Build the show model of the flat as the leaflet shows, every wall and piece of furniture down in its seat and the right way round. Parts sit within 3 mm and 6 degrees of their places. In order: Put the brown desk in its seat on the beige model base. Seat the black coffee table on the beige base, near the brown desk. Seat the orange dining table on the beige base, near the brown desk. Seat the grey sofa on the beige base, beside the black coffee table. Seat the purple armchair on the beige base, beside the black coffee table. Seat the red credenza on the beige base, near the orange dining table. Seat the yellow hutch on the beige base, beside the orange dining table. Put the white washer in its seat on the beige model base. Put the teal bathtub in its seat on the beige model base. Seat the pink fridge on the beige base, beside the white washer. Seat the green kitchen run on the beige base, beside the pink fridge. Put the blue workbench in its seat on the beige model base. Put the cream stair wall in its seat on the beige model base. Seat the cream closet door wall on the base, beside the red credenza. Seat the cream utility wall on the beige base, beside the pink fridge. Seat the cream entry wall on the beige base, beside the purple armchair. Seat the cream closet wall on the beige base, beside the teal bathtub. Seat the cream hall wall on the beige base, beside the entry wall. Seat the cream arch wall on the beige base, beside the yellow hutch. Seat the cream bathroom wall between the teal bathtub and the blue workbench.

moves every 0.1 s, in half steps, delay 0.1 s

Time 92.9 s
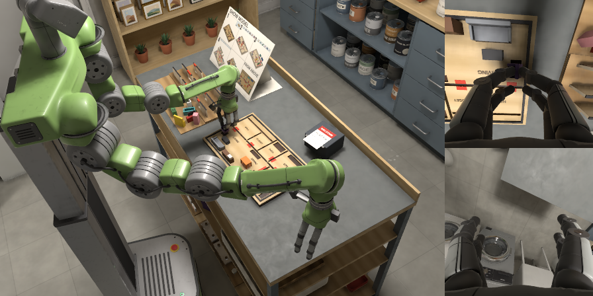C547 R544765408500600500561500580126t518426647i518574647m482574647r482426647e471720425 L477823585489599494445499584002t520506646i518488648m482485646r482514647e413757557

L510500495483502501500
L511500494482502503500
L512500492482502503500
L512500495480502501500
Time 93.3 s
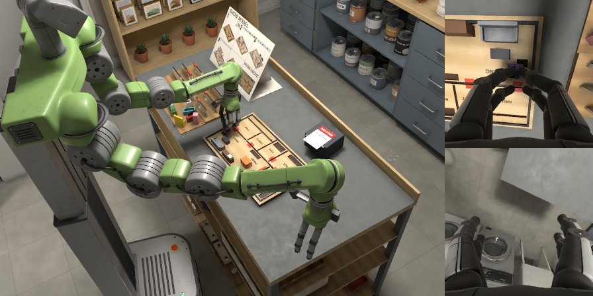C547 R545765408500600500560500580126t518426647i518574647m482574647r482426647e471720425 L479823583487597482446508584002t520506646i518488648m482485646r482514647e418754560

L512500495482502500500
L511500494483500501500
L509500492485500502500
L507504495487500502500
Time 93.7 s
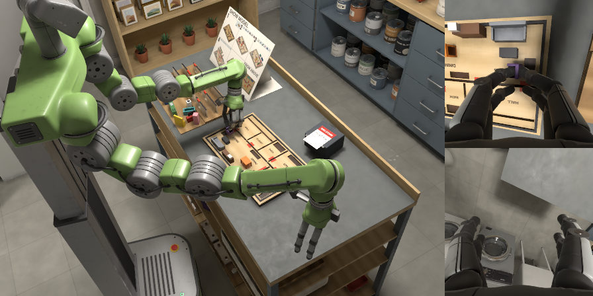C547 R545765408500600500561500580126t518426647i518574647m482574647r482426647e471720425 L482824581485594469447518583002t520506646i518488648m482485646r482514647e423750565

L504506498492500501500
L500508500
L498504499
L496502499
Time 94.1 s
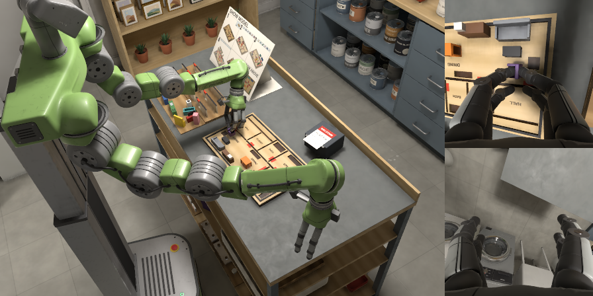C547 R545765408500600500561500580126t518426647i518574647m482574647r482426647e471720425 L484826581484592465447522582002t520506646i518488648m482485646r482514647e427749567

hold
hold
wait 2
L497502500
L497504500
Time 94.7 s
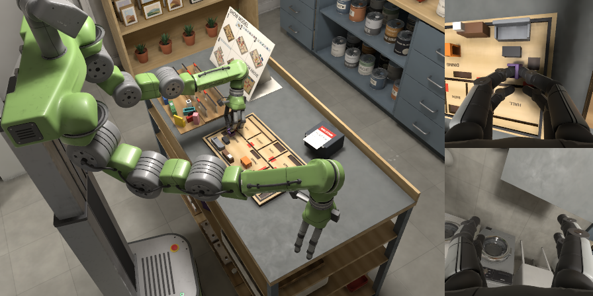C547 R545765408500600500561500580126t518426647i518574647m482574647r482426647e471720425 L484826581484592465447522582002t520506646i518488648m482485646r482514647e427749567

L497506500
L497508500
L497506500
L499502502
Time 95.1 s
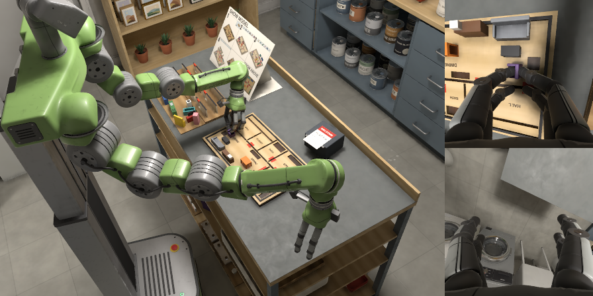C547 R545765408500600500561500580126t518426647i518574647m482574647r482426647e471720425 L483827581484592465447522582002t520506646i518488648m482485646r482514647e427749568

L497500500
hold
hold
hold
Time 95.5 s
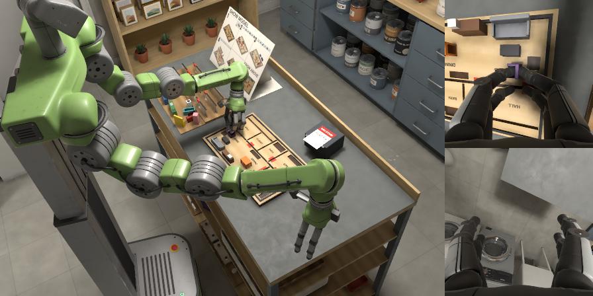C547 R545765408500600500561500580126t518426647i518574647m482574647r482426647e471720425 L484828581484592465447522582002t520506646i518488648m482485646r482514647e427750568

Lt499501500i500506498
Lt500501500i500501500
L497500500i500499500m500499500r500501500
Lt500500499i500498500m500498500r500502500
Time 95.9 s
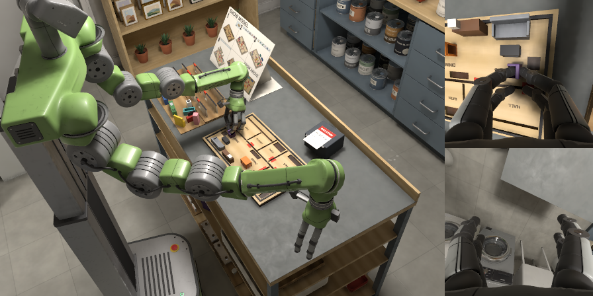C547 R545765408500600500561500580126t518426647i518574647m482574647r482426647e471720425 L484828581484592465447522582004t519508646i518488648m482485646r482514647e427750568

Lt500501500i500498500m500497500r500503500
Lt500503500i500497500m500496500r500504500
L497496500t500508500i500495499m500496500r500504500
L497494500t499507500i500497498m500498500r500501500
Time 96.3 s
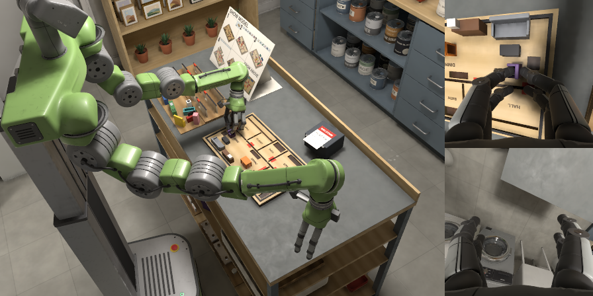C547 R545765408500600500561500580126t518426647i518574647m482574647r482426647e471720425 L484828581484592465447522582008t519509646i518485649m482482646r482517647e427750568

L497484500t499505501m500500501r500499500
L498472499i500500499m500502500r500498500
L498462499m500503500
L496460499m500502500
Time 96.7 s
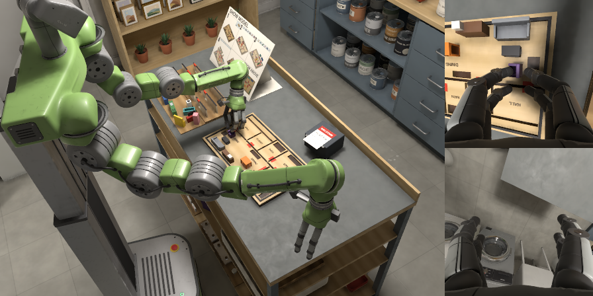C547 R545765408500600500561500580126t518426647i518574647m482574647r482426647e471720425 L484825581484592465447522582018t518516647i518482647m482481647r482518647e427749567

L496468499501500498500
L497480500504500498500
L497488497512502495500
L497490495523502489500
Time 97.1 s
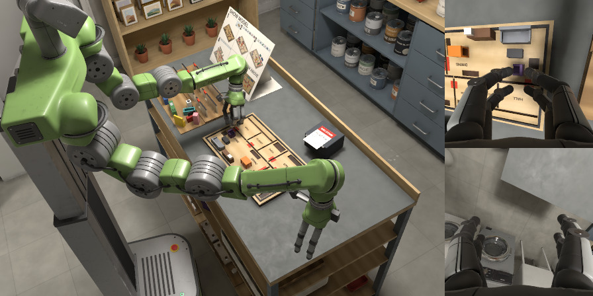C547 R544765408500600500561500580126t518426647i518574647m482574647r482426647e471720425 L484819581485593466447521582018t518516647i518482647m482483647r482517647e425747566

L495486493533500484500
L494484492537498485500
L494486492532498488500
L497490495522498490500
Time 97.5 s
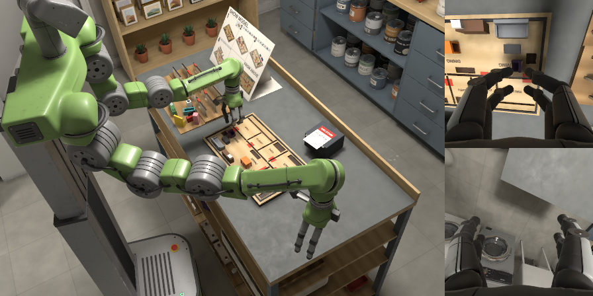C547 R545765408500600500561500580126t518426647i518574647m482574647r482426647e471720425 L484816580495599488448508585018t518516647i518482647m482483647r482517647e415753557

L500496500514498493500
L499500502507498498500
Le498508499
hold
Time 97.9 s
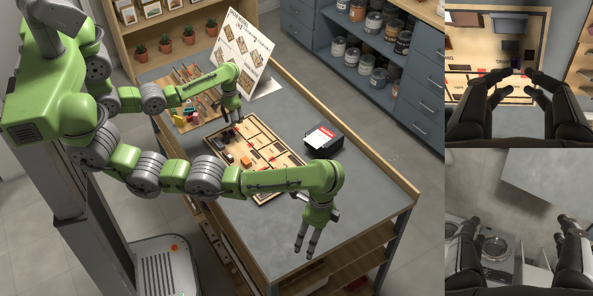C547 R545765408500600500560500580126t518426647i518574647m482574647r482426647e471719425 L484815580500600500447500585018t518516647i518482647m482483647r482517647e411755553

hold
hold
hold
hold
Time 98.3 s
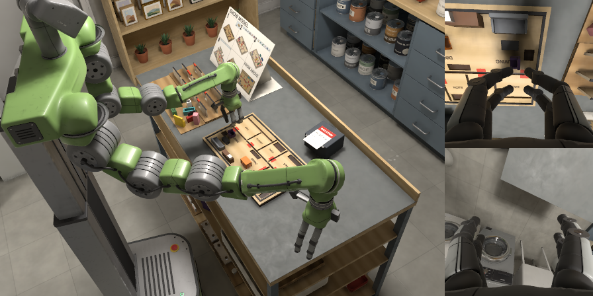C547 R545765408500600500561500580126t518426647i518574647m482574647r482426647e471720425 L483815580499600500447500585018t518516647i518482647m482483647r482517647e411756553

hold
L499508502501500498500
L497518500
L497532500
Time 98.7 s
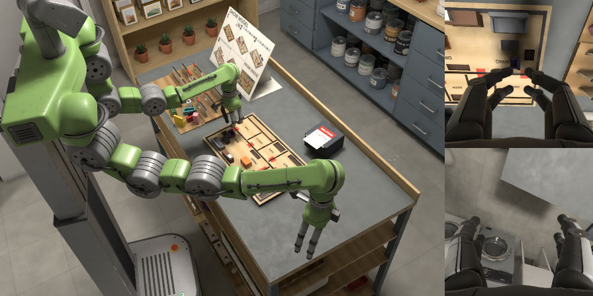C547 R545765408500600500561500580126t518426647i518574647m482574647r482426647e471720425 L484817580500600500447500585018t518516647i518482647m482483647r482517647e411756553

L497542500
L497540500
L499528502
L499516502
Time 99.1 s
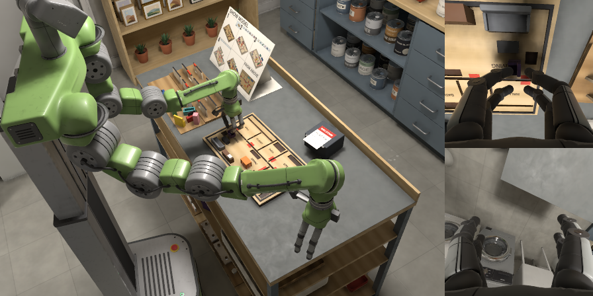C547 R545765408500600500561500580126t518426647i518574647m482574647r482426647e471720425 L484825580500600500447500585018t518516647i518482647m482483647r482517647e411759553

L497508500
hold
hold
hold
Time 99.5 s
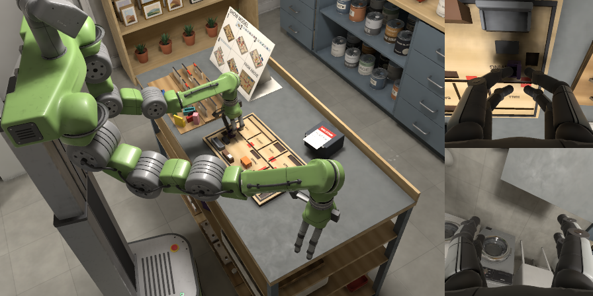C547 R545765408500600500561500580126t518426647i518574647m482574647r482426647e471720425 L484826580500600500447500585018t518516647i518482647m482483647r482517647e411760553

Lt500492500i500507500m500503500r500497500
hold
Li500508500m500502500r500498500
hold
Lt500498499i500506499
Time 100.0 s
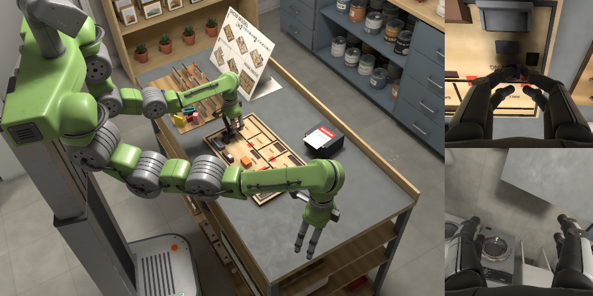C547 R545765408500600500561500580126t518426647i518574647m482574647r482426647e471720425 L484826580500600500447500585005t518509647i518488647m482485647r482515647e411760553

Lt500496499i500508498
Lt500494498i500510497
Lt500493498i500511497
Lt500492497i500512496
Lt500491496i500513494
